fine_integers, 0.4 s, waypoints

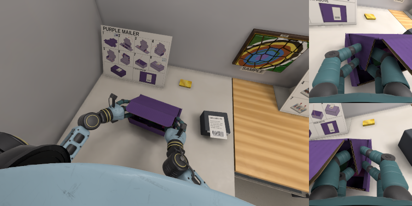R 382 -18 935, 90 9 -43, 0 -98 -20, 0, tips 19 -8 130, 19 5 129, -19 9 131, -19 -4 131. L 418 199 933, 73 -49 -48, -41 -87 27, 0, tips 18 7 131, 19 -4 128, -19 -9 131, -19 5 131. Base. Head 13 59. Camera 114 16 1516, 50 12 -85, 23 -97 0
38194,-1803,93473,-25160,1535,-15724,0,1900,-759,13020,1857,460,12915,-1857,883,13105,-1857,-372,13087,41768,19909,93280,23517,-3346,12727,0,1832,732,13070,1857,-415,12781,-1857,-860,13134,-1857,467,13109,0,0,0,2352,10266

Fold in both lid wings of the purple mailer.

37953,-1655,92673,-25071,1081,-15874,0,1883,2024,11197,1857,-3023,10092,-1857,-3185,9909,-1857,3413,9762,41527,20057,92480,23530,-3632,12650,59,1913,-2146,11193,1857,2689,10577,-1857,3272,9791,-1857,-3439,9507,-44,8,3,2351,10264
